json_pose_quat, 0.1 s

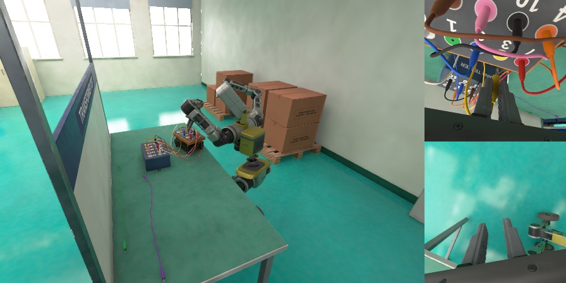R 450 -338 262, 6 -20 -98, -97 -26 0, 24. L 376 227 199, 0 57 -82, -100 0 0, 10. Base. Camera -777 1205 858, 60 -66 -46, -73 -68 2
{"right": {"position": [0.450, -0.338, 0.262], "rotation": [0.062, 0.789, -0.605, 0.084], "gripper": 0.024}, "left": {"position": [0.376, 0.227, 0.199], "rotation": [0.212, -0.675, 0.675, 0.210], "gripper": 0.010}, "base": [0.000, 0.000, 0.000]}

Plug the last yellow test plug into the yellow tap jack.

{"right": {"position": [0.450, -0.337, 0.262]}, "left": {"position": [0.376, 0.227, 0.181], "rotation": [0.212, -0.674, 0.675, 0.211], "gripper": 0.000}}
